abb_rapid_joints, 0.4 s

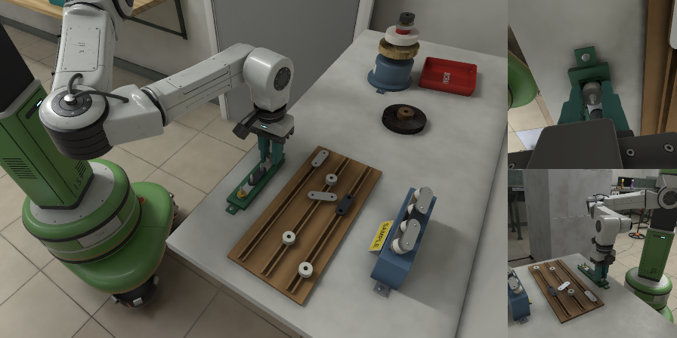R joints 84 79 -101 130 75 -89 -13, 704 -185 35, 0 0 -100, 87 -50 0, 24. Torso joints 401. Base. Camera 728 -751 593, -8 68 -73, 100 7 -5
MoveAbsJ [83.7,78.9,-100.5,129.8,74.6,-89.1,-12.9], vmax, fine, tool0;
g_MoveTo 23.8;
Set_torso [401.0];
Set_base [0.0,0.0,0.0];

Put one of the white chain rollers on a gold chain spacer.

MoveAbsJ [83.7,78.9,-100.6,129.7,74.5,-89.1,-13.2], vmax, fine, tool0;
g_MoveTo 38.8;
